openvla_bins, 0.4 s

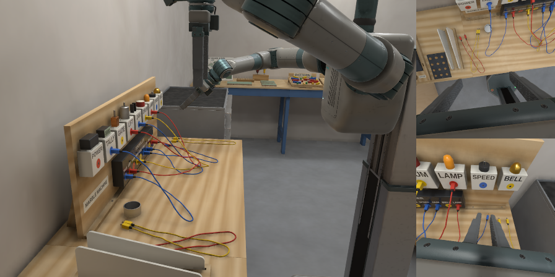R -115 -158 1605, -69 61 38, 24 -30 92, 24. L -19 -161 886, -1 95 31, 8 -31 95, 128. Base. Camera 583, 1 -95 -31

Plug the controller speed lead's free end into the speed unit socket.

101 184 162 129 139 131 47 128 128 128 128 128 128 255 128 128 128
